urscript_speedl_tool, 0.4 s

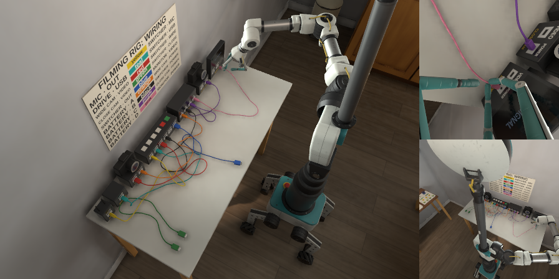R 95 1320 1307, -40 90 18, -83 -44 35, 15, tips 0 -29 167, 6 2 199, -7 0 199. Base. Camera 1367, 0 85 53, 100 0 0

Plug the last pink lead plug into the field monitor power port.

speedl(in_tool([-0.002, 0.006, 0.007, 0.00, 0.00, 0.00]), a=5)
rq_move(213)
set_thumb([0.000, 0.000, 0.000])
set_index([0.000, 0.000, 0.000])
set_middle([0.000, 0.000, 0.000])
set_base([0.000, 0.000, 0.000])
